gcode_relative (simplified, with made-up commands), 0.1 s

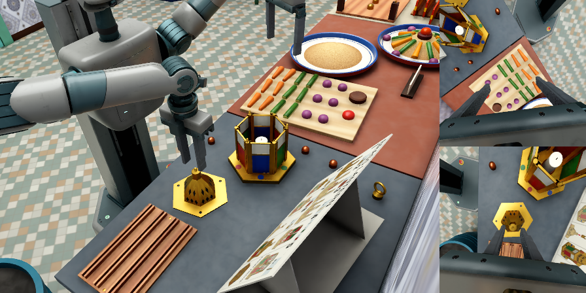R 528 -133 120, 0 0 -100, 100 9 0, 42. L 481 340 242, 0 0 -100, -94 34 0, 128. Base. Camera 1076 -572 794, -53 52 -67, 75 66 -8

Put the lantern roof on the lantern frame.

T1 G91 G1 X0.9 Y0.5 Z-9.8
